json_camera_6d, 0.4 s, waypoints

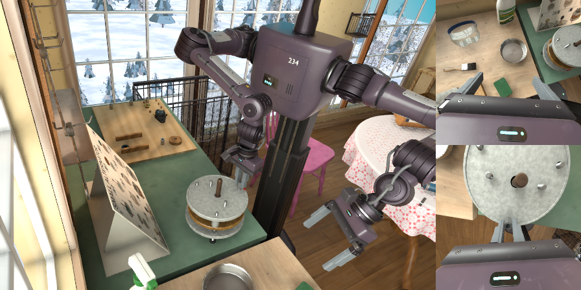R 77 125 1019, -10 81 57, -69 -47 55, 16. L 239 233 722, -64 67 37, -13 -58 80, 110. Base. Camera 836, 11 -81 -57
{"right": {"position": [0.077, 0.125, 1.019], "rotation": [-0.718, 0.338, -0.608, -0.688, -0.474, 0.549], "gripper": 0.016}, "left": {"position": [0.239, 0.233, 0.722], "rotation": [-0.753, -0.470, -0.460, -0.131, -0.579, 0.805], "gripper": 0.110}, "base": [0.000, 0.000, 0.000]}

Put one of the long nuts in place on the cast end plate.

{"right": {"position": [0.075, 0.126, 1.018], "rotation": [-0.979, -0.189, 0.080, 0.173, -0.546, 0.820], "gripper": 0.000}, "left": {"position": [0.239, 0.233, 0.722], "rotation": [-0.754, -0.469, -0.460, -0.131, -0.578, 0.805], "gripper": 0.110}, "base": [0.000, 0.000, 0.000]}
